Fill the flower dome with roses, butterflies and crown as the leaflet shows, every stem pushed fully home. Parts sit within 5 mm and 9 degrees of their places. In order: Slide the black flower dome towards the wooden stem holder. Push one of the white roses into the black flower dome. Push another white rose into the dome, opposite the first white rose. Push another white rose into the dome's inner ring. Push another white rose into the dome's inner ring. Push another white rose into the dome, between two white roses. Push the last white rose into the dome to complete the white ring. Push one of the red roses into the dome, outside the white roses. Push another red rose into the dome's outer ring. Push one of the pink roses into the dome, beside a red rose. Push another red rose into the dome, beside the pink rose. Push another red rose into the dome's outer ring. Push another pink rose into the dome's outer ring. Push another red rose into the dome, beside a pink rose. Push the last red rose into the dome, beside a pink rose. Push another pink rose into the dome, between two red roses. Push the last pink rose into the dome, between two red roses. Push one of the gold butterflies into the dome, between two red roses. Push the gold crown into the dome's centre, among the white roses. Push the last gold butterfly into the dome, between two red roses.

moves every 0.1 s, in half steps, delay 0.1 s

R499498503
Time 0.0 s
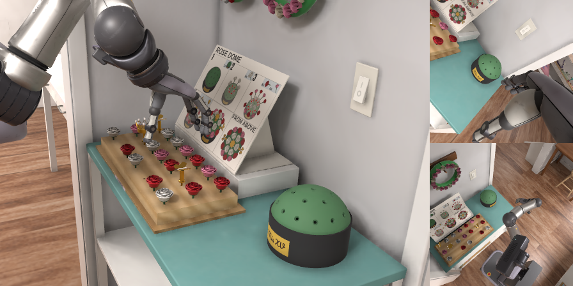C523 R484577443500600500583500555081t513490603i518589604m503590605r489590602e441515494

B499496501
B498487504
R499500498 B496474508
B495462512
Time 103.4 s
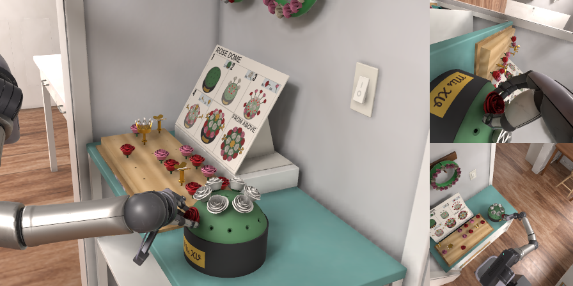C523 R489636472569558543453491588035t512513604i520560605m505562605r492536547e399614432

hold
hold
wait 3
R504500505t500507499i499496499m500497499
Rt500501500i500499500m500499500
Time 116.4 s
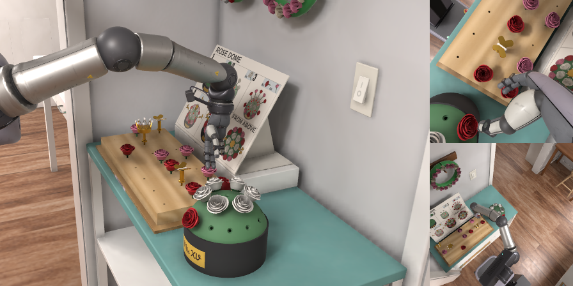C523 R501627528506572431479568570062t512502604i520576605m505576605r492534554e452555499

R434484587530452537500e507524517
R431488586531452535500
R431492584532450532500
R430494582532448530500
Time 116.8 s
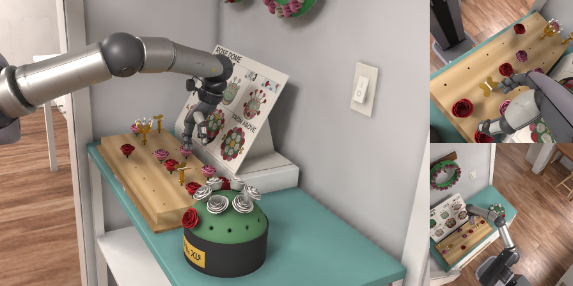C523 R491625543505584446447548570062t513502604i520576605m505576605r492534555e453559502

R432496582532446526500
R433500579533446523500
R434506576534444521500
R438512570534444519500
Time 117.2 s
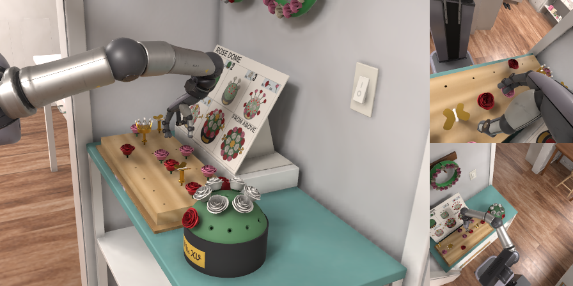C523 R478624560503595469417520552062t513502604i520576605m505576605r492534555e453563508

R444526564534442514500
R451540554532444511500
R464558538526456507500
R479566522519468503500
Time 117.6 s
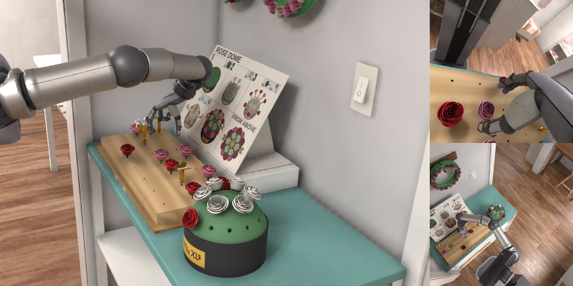C523 R468629573501600490402503521062t513502604i520576605m505576605r492534555e453568515

R489550509512482502500
hold
R498506501
hold
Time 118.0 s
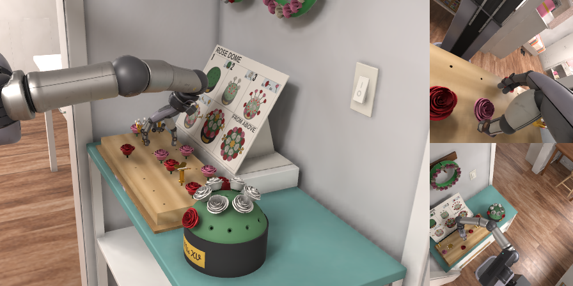C523 R465638576500600499400500507062t513502604i520576605m505576605r492534555e453574517

hold
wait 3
R499496498
hold
R497498499
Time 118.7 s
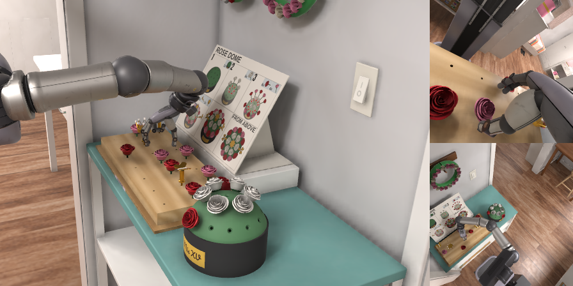C523 R465638576500600499400500507062t513502604i520576605m505576605r492534555e453574517

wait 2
R498498501
R497500503t500504500i500499500m500499500
R497504510t500508500i500496500m500496500r500500499
R496512512t500503500i500499500m500499500r499500500
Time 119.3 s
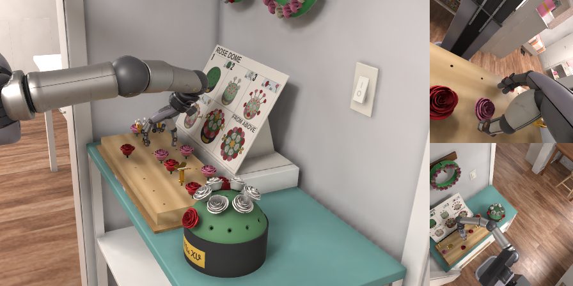C523 R465638576500600499400500507060t513504604i520576605m505576605r492534555e453574517

R497522508t500506500i500496500m500496500r500500499
R497530503t500500501i500498500m500498500r500500501
R498532501
R498524501502500499500t500498500m500499501
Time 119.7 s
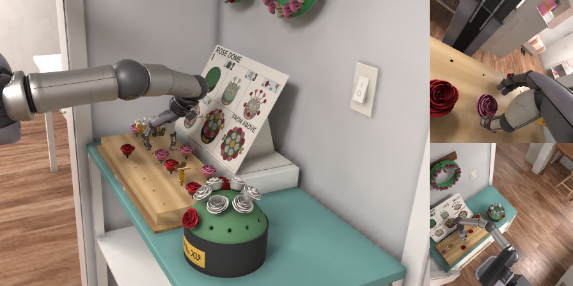C523 R465643577500600499400500507051t513508605i520572605m505572605r492534555e453577519

R497514499
hold
hold
R498498501
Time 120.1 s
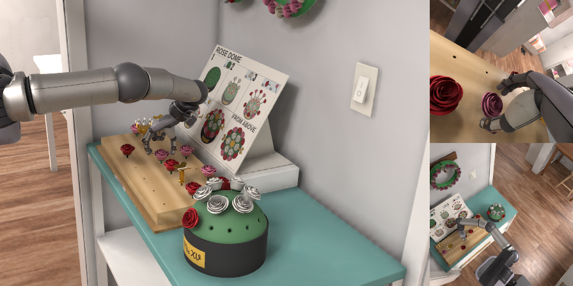C523 R465645577500600500400500507052t513507604i520572605m505571606r492534556e453578519

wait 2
R498500501t500505500i500495500m500495500
R498502501498500501500
Rt500505500i500495500m500495500
R496502502t500504500i500495500m500494500
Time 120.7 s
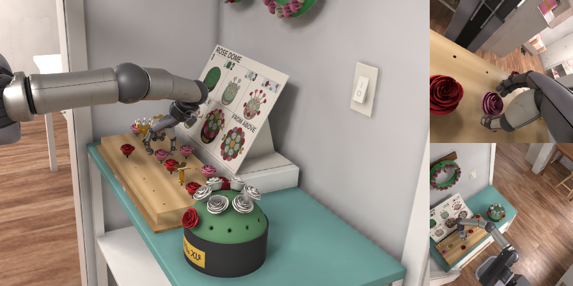C523 R465646577500600500400500507044t513510604i520568605m505567606r492534556e453579520

Rt500504500i500495500m500494500
Rt500504500i500495500m500494500
Rt500499500i500495500m500499499
R497496499t500501500i500499500m500498499
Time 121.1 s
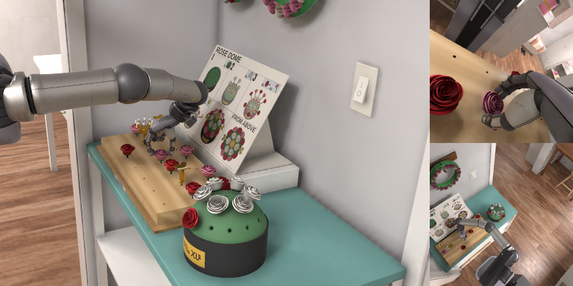C523 R465646578500600499400500507038t513512605i520563605m505562606r492534556e452579520

R497488499t500506500i499499500m500497499r500500499
R500474500t501512498i499498499m500495499r500500497
R498450501t501514498i499496499m500494499
R498430501t500512498i500495499e502470488
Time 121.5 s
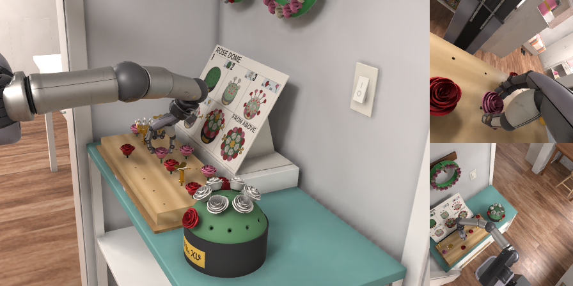C523 R465643577500600499400500507036t513514604i520563605m505562605r492534554e453578520

R497418499i500493499m500492498r500500498
R497422499r500500498
R498446501r500500498
R496474502
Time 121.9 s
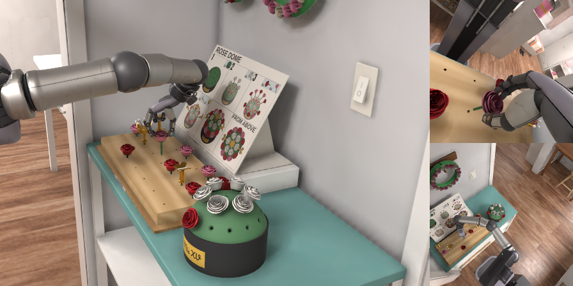C523 R465630577500600500400500507035t513513604i520562605m505561605r492534551e453572517

Rt501512498i499495499m500493498r500500498
hold
hold
R497468499502504499500r500501498
R498440494504510498500
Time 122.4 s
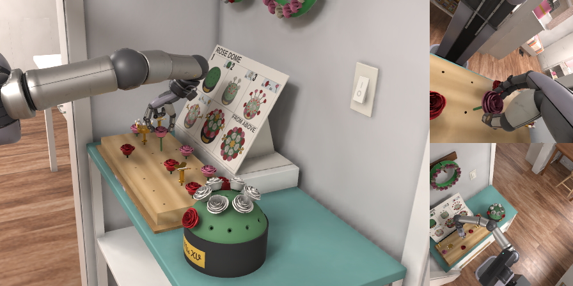C523 R465628578500600499400500507035t513513604i520562605m506561605r492534549e452570517

R501420476509528496500
R504420455513546495500
R508430430517558495500t500512498r500501499
R510442414520562496500
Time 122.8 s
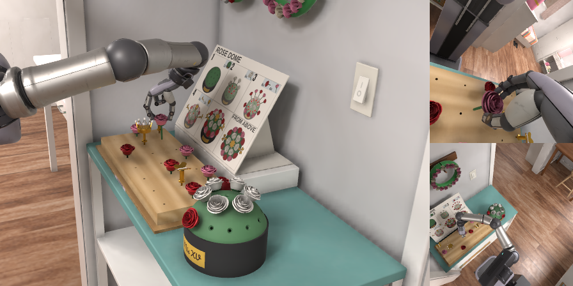C523 R466616574502600504402501522035t513513604i520562605m506561605r492535548e453562507

R512456402523564499500
R512464396524564501500
R514472391525562503500e452522329
R514476386523560504500e440542336
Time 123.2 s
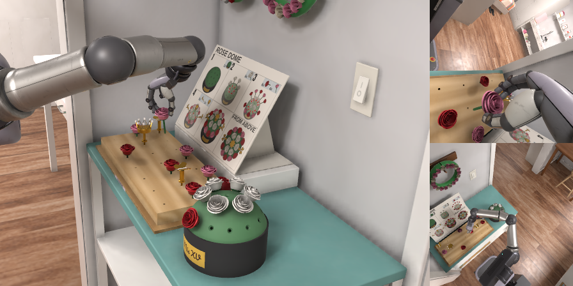C523 R469607558508598515419497558035t513513604i520562605m506561605r492536547e450556476

R515482382524560505500
R516486379525560507500
R517490377527560508500
R516494375528558510500
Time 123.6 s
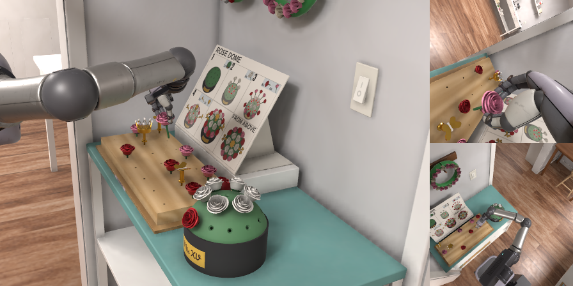C523 R472604536514595527447484583035t513513604i520562605m506561605r492536547e437566447

R518500374529558512500
R520504373528558517500
R520506373529556518500
R520508373529556518500
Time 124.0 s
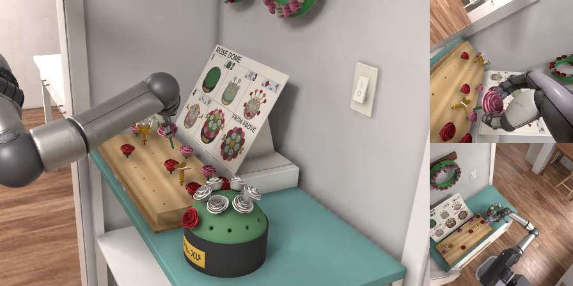C523 R475603514519591538482465592035t513513604i520562605m506561605r492536547e419589431

R522512373529556518500
R522516373530554520500
R521518375532552521500
R522520379533552523500
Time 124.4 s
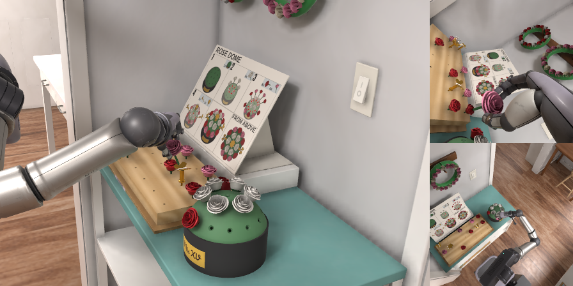C523 R479605491524585548518448583035t513513604i520562605m506561605r492536547e402606429

R522524383534552525500
R522528390535550527500
R523532396535548529500
R523534402536546531500
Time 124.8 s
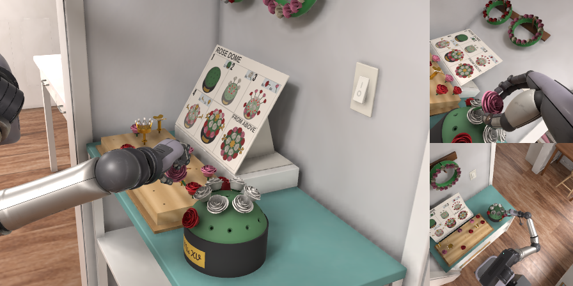C523 R483609469528577557551437559035t513513604i520562605m506561605r492536547e391613430

R524538410536546531500e479514506
R523542424537544533500e483514507
R525550445537542533500
R528554467535540533500
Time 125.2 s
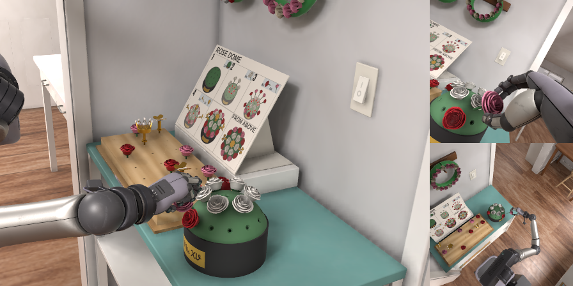C523 R488616452532568566575440526035t513513604i520562605m506561605r492536547e387615432

R529556501528530526500
R529550529518520517500
R520532533
hold
